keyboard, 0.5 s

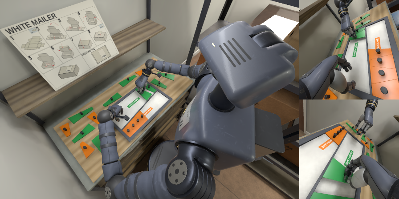R -45 832 645, 0 100 -1, -67 -1 -74, 5, tips 15 37 124, 24 60 125, 7 54 125, -10 43 56, -22 42 51. L -187 791 401, 0 100 0, -10 0 -100, 35, tips 14 -22 124, 23 -72 125, 6 -72 125, -10 -40 66, -21 -39 59. Base. Camera 889, 1 83 56, 100 -1 0

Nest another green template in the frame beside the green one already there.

R> d2 f15 w6 k2 e1 j1 x5
